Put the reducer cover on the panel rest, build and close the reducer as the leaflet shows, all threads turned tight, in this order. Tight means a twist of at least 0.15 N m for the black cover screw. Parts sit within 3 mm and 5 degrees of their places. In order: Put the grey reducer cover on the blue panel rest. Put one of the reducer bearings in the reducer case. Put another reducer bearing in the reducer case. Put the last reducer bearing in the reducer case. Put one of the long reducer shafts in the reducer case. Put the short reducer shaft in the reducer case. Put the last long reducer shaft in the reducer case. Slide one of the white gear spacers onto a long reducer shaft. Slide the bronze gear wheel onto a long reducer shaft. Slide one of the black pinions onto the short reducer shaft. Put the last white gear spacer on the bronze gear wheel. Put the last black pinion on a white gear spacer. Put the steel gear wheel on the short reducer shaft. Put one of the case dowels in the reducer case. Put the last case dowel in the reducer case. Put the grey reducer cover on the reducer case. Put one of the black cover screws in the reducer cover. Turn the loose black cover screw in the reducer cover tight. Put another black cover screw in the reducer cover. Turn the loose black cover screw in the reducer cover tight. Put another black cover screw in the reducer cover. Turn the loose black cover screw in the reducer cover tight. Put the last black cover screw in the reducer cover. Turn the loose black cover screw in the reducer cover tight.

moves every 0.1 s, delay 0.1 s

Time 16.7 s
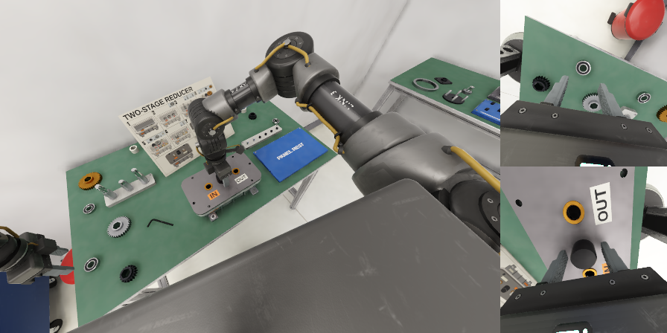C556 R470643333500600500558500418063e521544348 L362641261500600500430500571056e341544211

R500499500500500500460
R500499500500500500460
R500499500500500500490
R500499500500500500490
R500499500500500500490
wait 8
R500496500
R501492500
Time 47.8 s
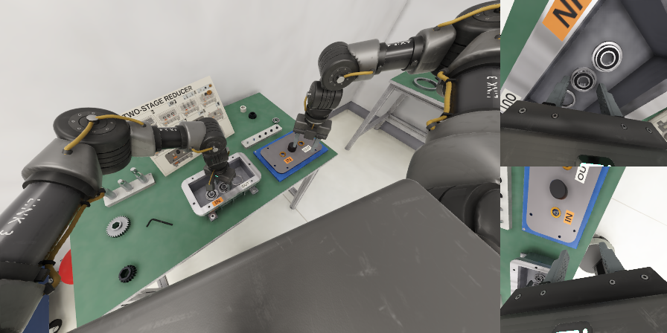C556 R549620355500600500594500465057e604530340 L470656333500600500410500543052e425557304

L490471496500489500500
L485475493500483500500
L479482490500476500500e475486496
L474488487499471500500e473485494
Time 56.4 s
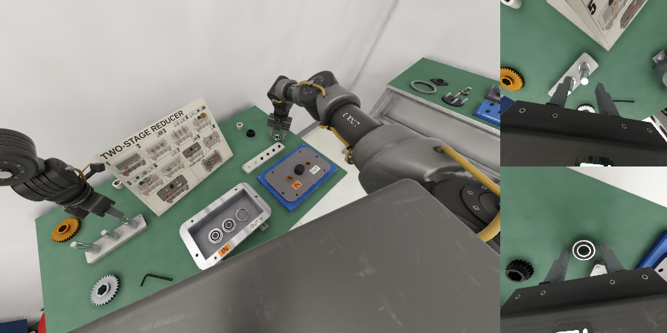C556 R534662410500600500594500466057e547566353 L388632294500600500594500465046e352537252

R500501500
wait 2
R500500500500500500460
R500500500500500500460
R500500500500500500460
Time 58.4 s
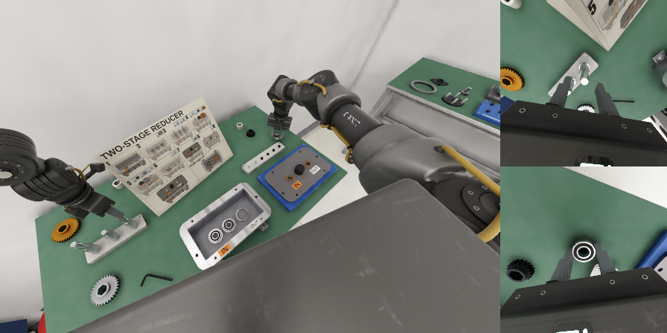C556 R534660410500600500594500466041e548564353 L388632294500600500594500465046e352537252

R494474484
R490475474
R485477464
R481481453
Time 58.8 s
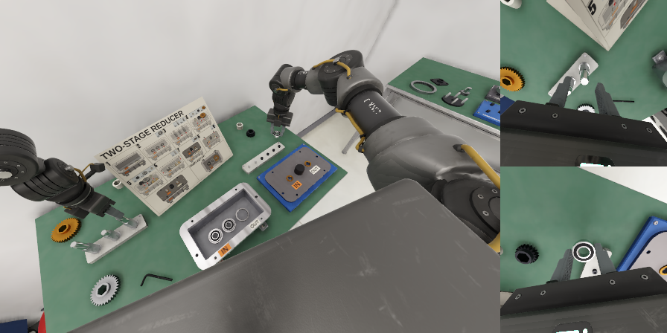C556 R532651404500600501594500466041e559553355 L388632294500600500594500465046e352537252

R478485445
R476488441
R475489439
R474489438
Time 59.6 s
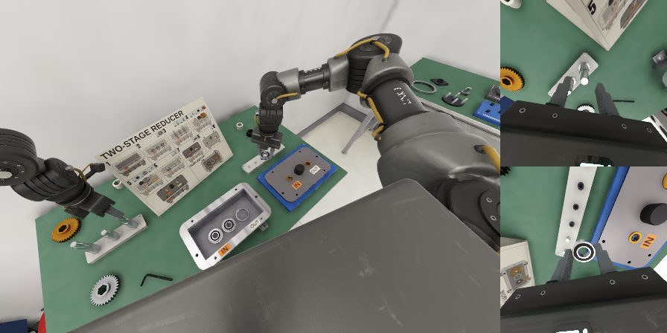C556 R513639358500600502594501466041e568546354 L388632294500600500594500465046e352537252

R475489438
R475489437
R474489438e445485495
R476491441e440481491
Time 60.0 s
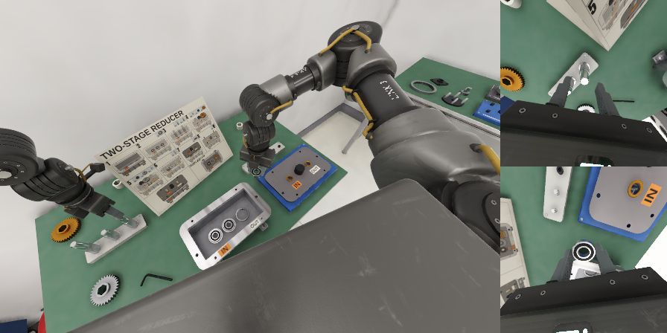C556 R503635333500600501594501466041e553541354 L388632294500600500594500465046e352537252

R478491445e442485488
R481492453e452493488
R485494462e460495488
R491496474
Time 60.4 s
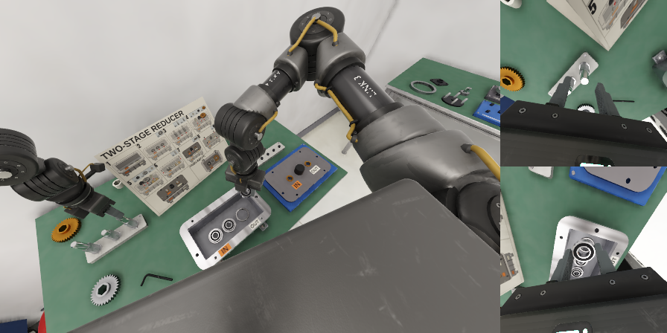C556 R494631311500600501594500466041e531535350 L388632294500600500594500465046e352537253

R494497484
R497498492
hold
hold
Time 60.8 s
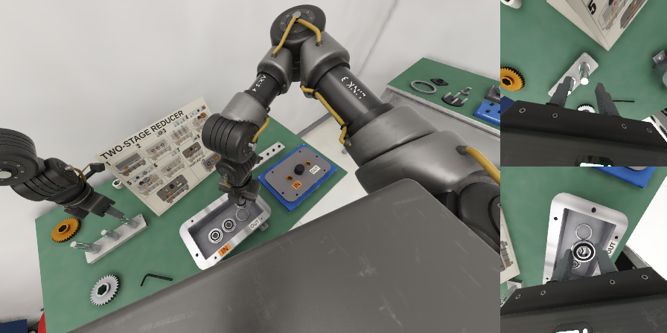C556 R491630304500600501594500466041e522534347 L388632294500600500594500465046e352537252

hold
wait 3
R500505500
R500511500
R500519499
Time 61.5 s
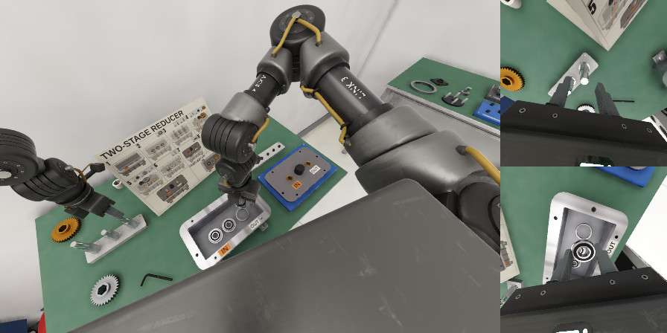C556 R490630303500600500594500466041e522534347 L388632294500600500594500465046e352537252

R500527499
R500534500
R500536500
R500535500
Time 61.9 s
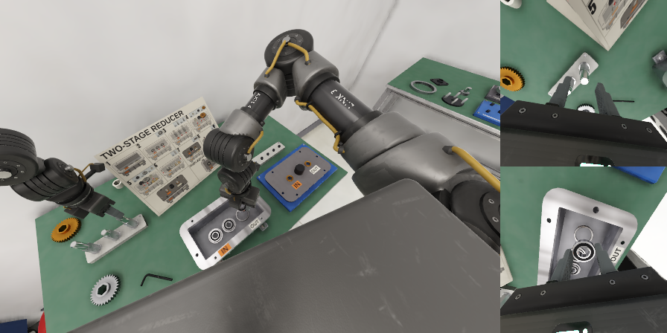C556 R490641303500600500594500466041e520545348 L388632294500600500594500465046e352537252

R500533500
R500529500
R501523500
R500516500e501513499
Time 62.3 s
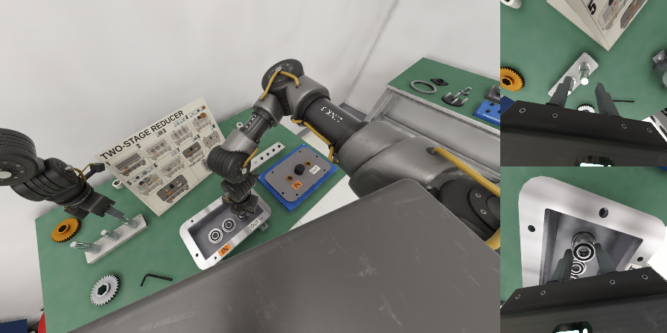C556 R490655303500600500594500466041e521558347 L388632294500600500594500465046e352537252

R500511500e500508499
R500507499e501506500
R500504500e501503500
R500502500e500501500
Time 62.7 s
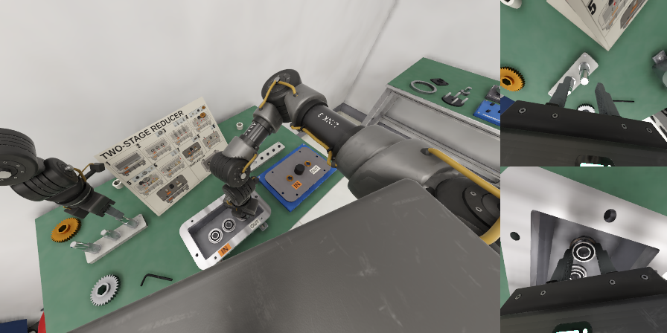C556 R490660303500600500594500466041e521562347 L388631294500600500594500465046e352537252

hold
hold
hold
R500500500
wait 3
R500500500500500500511
hold
hold
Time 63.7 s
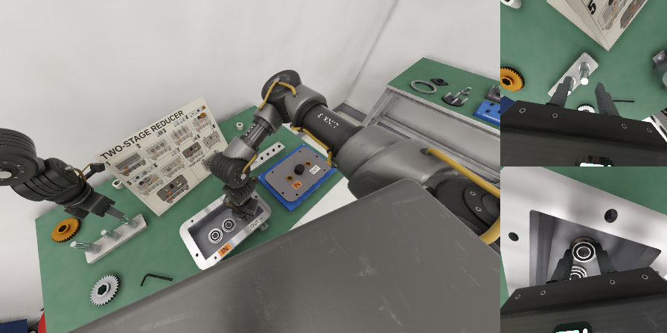C556 R490660303500600500594500466041e521562347 L388632294500600500594500465046e352537252

hold
hold
hold
R500497500
R500493500
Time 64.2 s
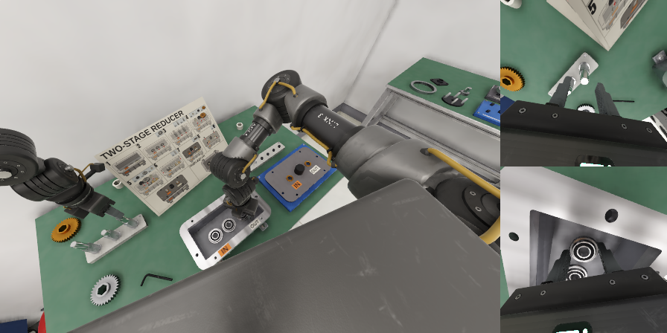C556 R490660303500600500594500466052e521562347 L388632294500600500594500465046e352537252

R500484500
R501476500
R502468501
R504463503
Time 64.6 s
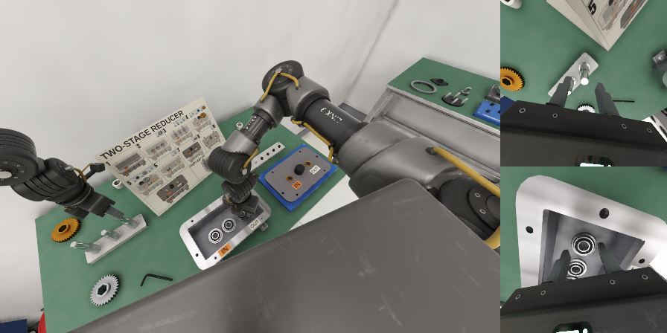C556 R490653303500600500594500466052e521557347 L388632294500600500594500465046e352537252

R510462508
R517464514
R526470523e542468512
R534476530e555474512
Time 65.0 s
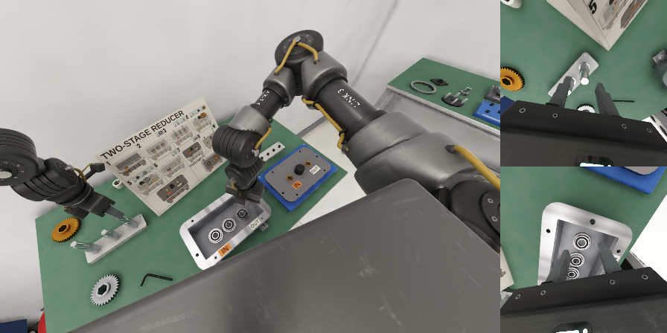C556 R494639307500600501594500466052e527544350 L388632294500600500594500465046e352537253

R542482536e567480510
R547485539499501500500e576485505
R549487542
R549488543
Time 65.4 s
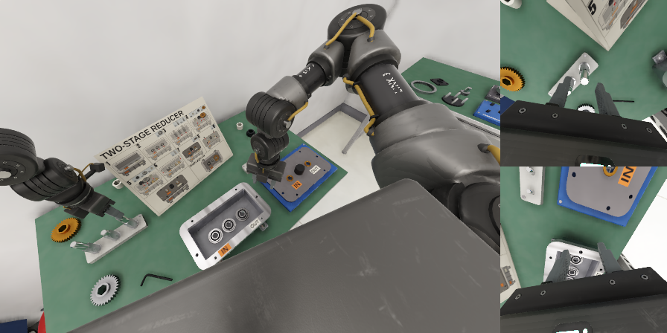C556 R513630323500600500594500465052e553535354 L388632294500600500594500465046e352537252

R549488543
R549488542
R547488541e559492479
R544489538e549493479
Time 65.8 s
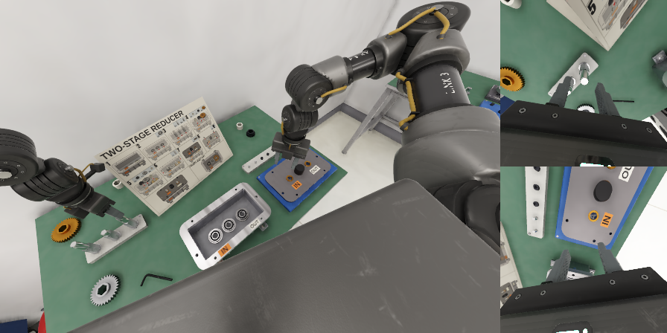C556 R533625340499600499594500465052e585532349 L388632294500600500594500465046e352537252

R537490532
R530492525
R520495517
R512497511
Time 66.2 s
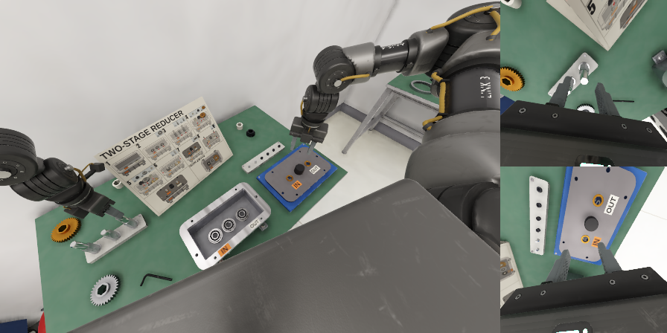C556 R547621352499600499594500465052e601531341 L388631294500600500594500465046e352537252

R505498506
hold
hold
R500500500
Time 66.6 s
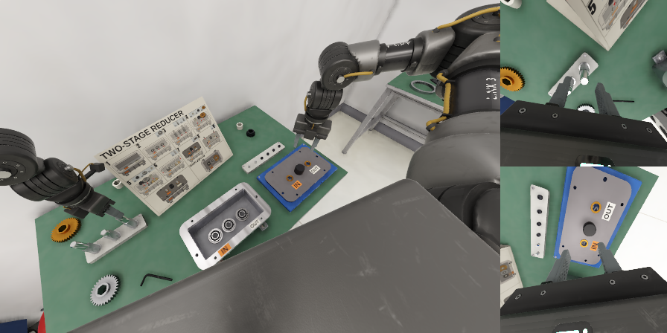C556 R549620355500600499594500465052e604531340 L388631294500600500594500465046e352537252

hold
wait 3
L500503499
L501507497
L501514497
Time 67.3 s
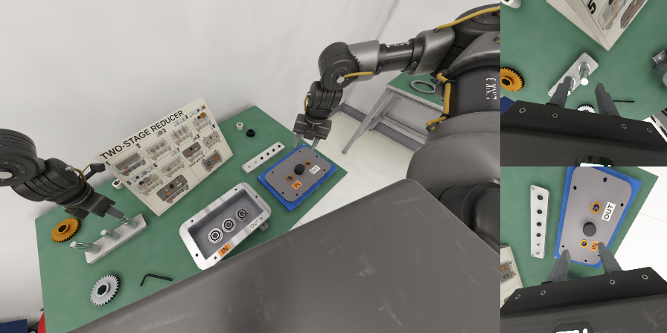C556 R549621355500600500594500465052e604531340 L388632294500600500594500465046e352537252

L500519497
L500522498
L500524499
L500525500
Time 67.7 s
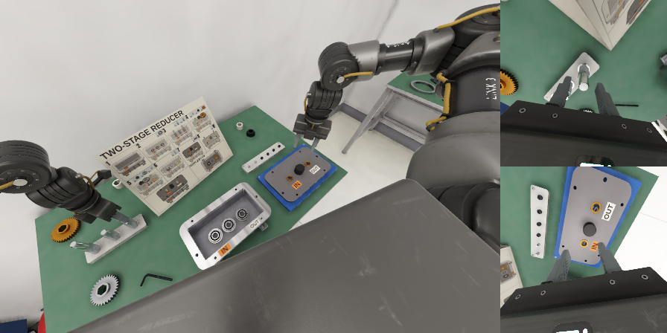C556 R549621355500600500594500465052e604531340 L388640293500600500594500465046e352542253

L500525500
L500523500
L500521499e501511502
L500515500
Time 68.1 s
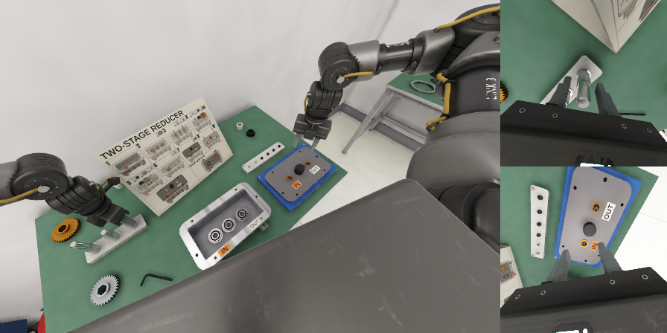C556 R549621355500600500594500465052e604531340 L388650293500600499594500465046e352549255

L500509500
L500505500
hold
hold
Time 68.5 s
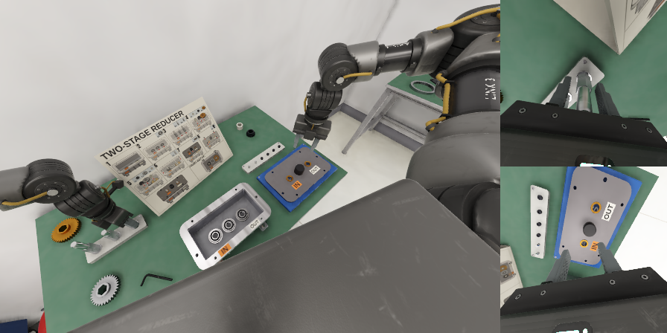C556 R549621355500600500594500465052e604531340 L388654293500600500594500465046e353552255

L500499500501500500460
L500499500500500500460
L500500500500500500460
L500500500500500500469
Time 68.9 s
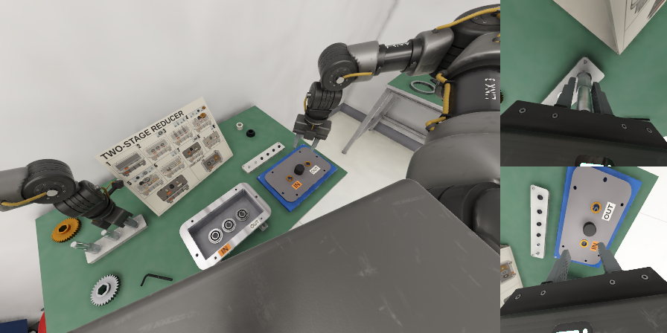C556 R549621355500600500594500465052e604531340 L388654293500600500594500465031e353552255

hold
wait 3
L500497500
L500492500
L500483500
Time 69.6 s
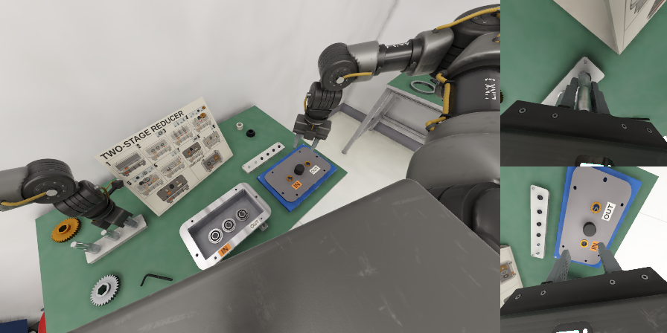C556 R549621355500600500594500465052e604531340 L388653293500600500594500465024e353552255

L501476500
L503467499
L507463499500502500500
L514464498500505500500e503474503
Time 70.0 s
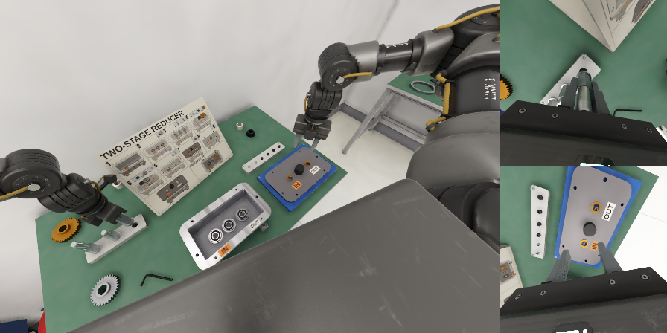C556 R549621355500600500594500465052e604531340 L389643293500600500594500465024e352547254

L524468497500507500500
L536474496500511500500
L546481495499515500500
L555486493499518500500
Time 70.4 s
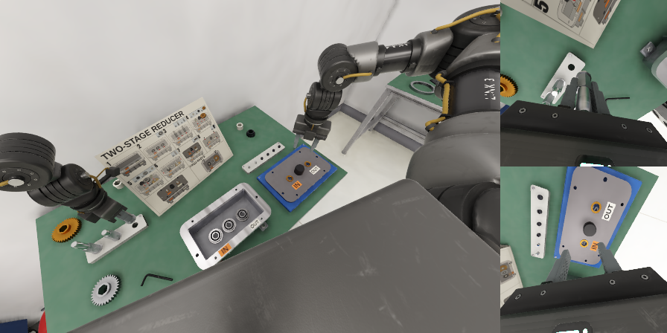C556 R549621355500600500594500465052e604531340 L400631291500600501589500453024e354538257

L561489492500519500500e537490545
L565491492500521500500e546490550
L565491492500521500500e551488549
L565491492500521499500e562480546
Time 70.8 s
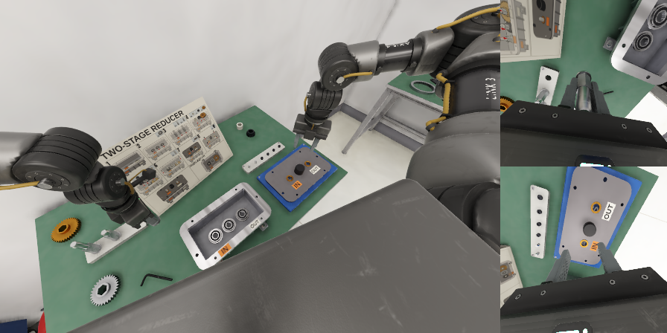C556 R549621355500600500594500465052e604531340 L422627288499600500575501434024e369533275

L565492491500520499500e566480542
L562492492499519500500e566486536
L557492492499518500500e562492528
L548493494500516499500e551494519
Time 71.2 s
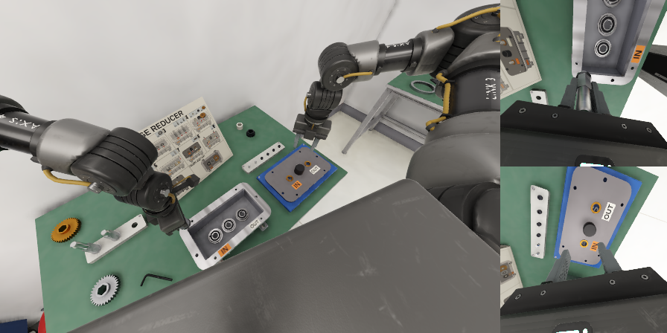C556 R549621355500600500594500465052e604531340 L451624285499600500550500413024e395527293

L539494495500513499500e541495513
L526496496500508499500e528497507
L516497497500505500500
L507499499
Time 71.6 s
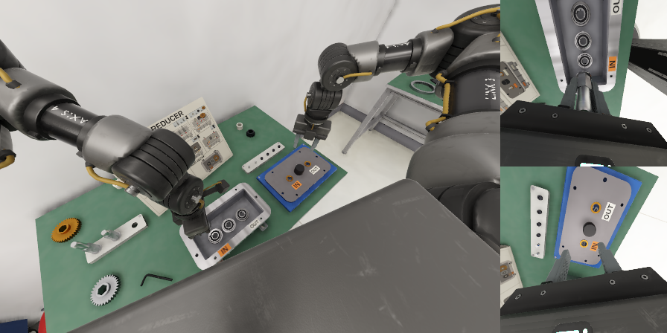C556 R549621355500600500594500465052e604531340 L465622283500600500536500407024e413525299

hold
L500499500
hold
hold
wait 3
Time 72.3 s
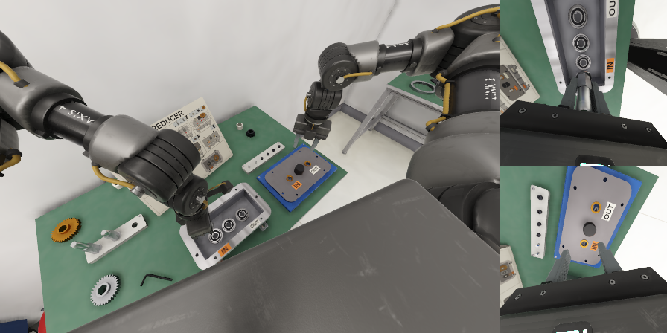C556 R549621355500600500594500465052e604531340 L466622283500600500534500406024e415525300

L499503500
L499509500
L499519500
L500528500
L500534500501500499500
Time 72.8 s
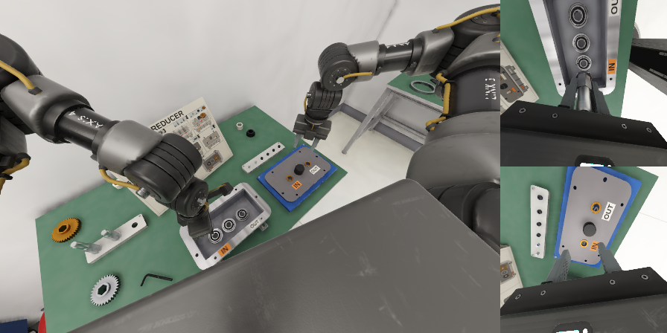C556 R549621355500600500594500465052e604531340 L466626283500600500534500406024e415529301

L500537500
L500534499
L500530499
L500524500
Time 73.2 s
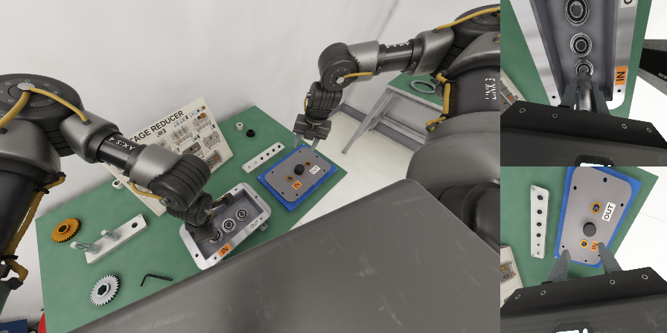C556 R549621355500600500594500465052e604531340 L466641283501600500534500406024e416544302

L500518500
L500513500e502509500
L499510499
L500506500
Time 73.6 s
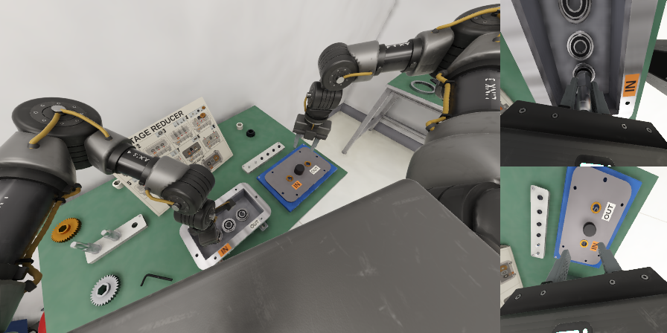C556 R549621355500600500594500465052e604531340 L466650283501600500534500406024e416552303

L500504499
hold
hold
hold
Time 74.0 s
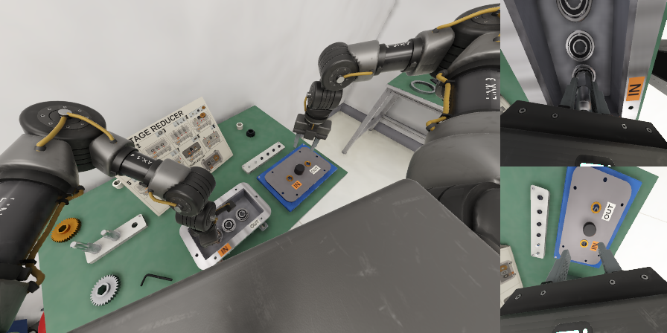C556 R549621355500600500594500465052e604531340 L466652283501600501534500406024e416554303

L500500500500500500516
hold
hold
hold
hold
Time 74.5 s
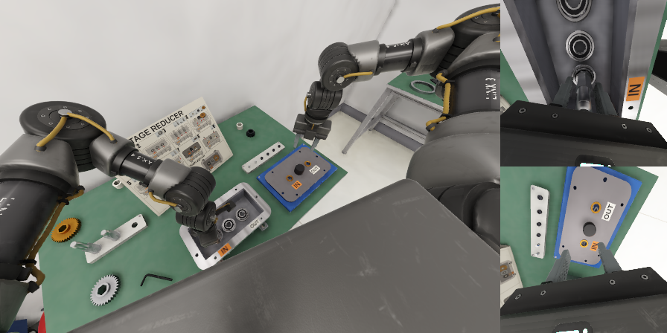C556 R549621355500600500594500465052e604531340 L466652283501600501534500406040e416554303

hold
L500496500
L500490500
L500480500
L500471500
L499462500
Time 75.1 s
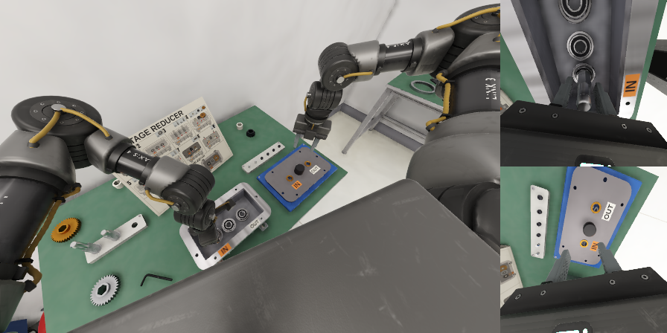C556 R549621355500600500594500465052e604531340 L466648283501600501534500406040e416550303

L497455499
L491455499
L483461500499501500500
L471471500499502500500
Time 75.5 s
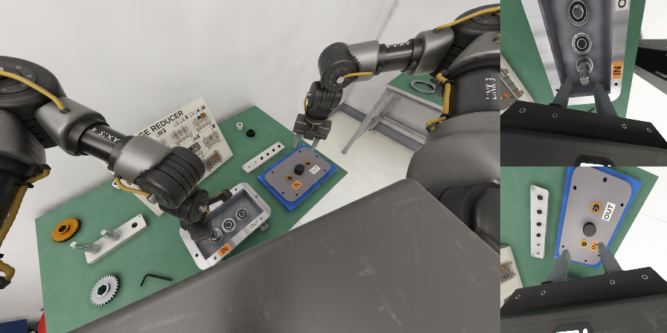C556 R549621355500600500594500465052e604531340 L464631283501600501534501406040e413534301

L460480500500503500503e457477479
L448492499500503500500
L440501499500503500500
L434506499500504500500
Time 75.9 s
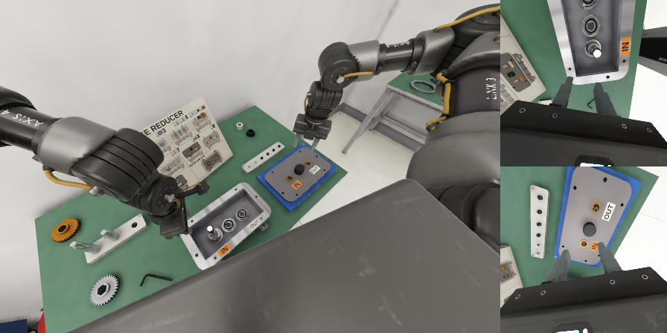C556 R549621355500600500594500465052e604531340 L449622283501600501531501405042e396525293

L431508499500504501500
L431508499500504501500
L433508499500504500500e446509442
L433508499500504500500
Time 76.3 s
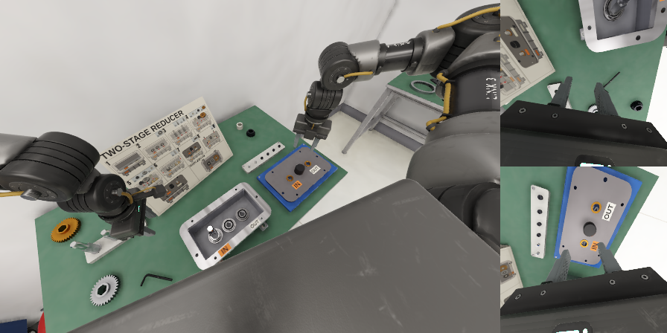C556 R549620355500600500594500465052e604531340 L422625283501600501526500403043e368530273

L433508500500504501503
L436508499500503501500
L440507499500503501500
L449506500500503501500
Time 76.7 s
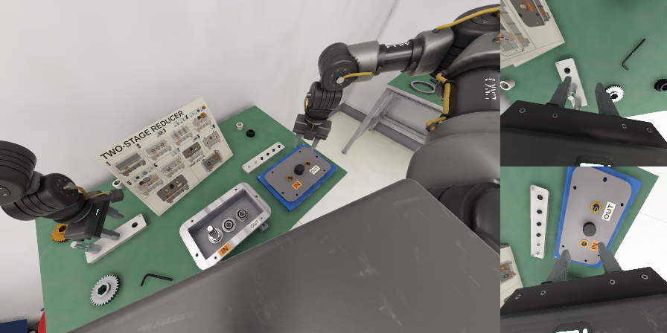C556 R549621355500600500594500465052e604531340 L395629282501600500521500402046e351534249

L460505500500503501500e490502474
L473503500
L483501501
L492500501
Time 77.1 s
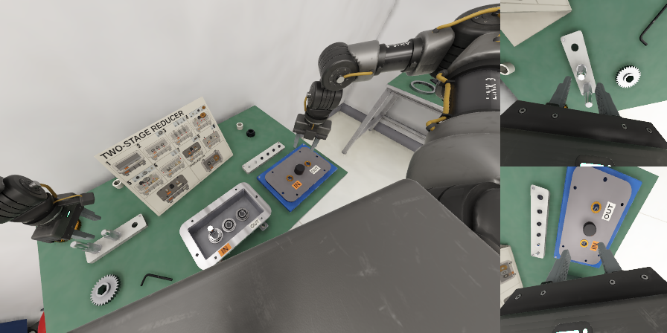C556 R549621355500600500594500465052e604531340 L379631282501600500517500402046e346536237

L497500500
hold
hold
hold
hold
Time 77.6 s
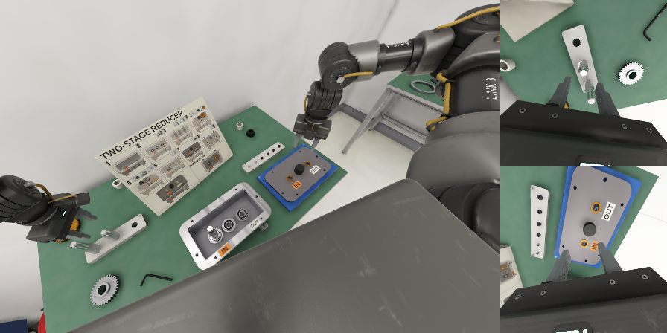C556 R549621355500600500594500465052e604531340 L376631282500600500517500401046e346536236

hold
L500505501
L500510501
L501518500
L501524500
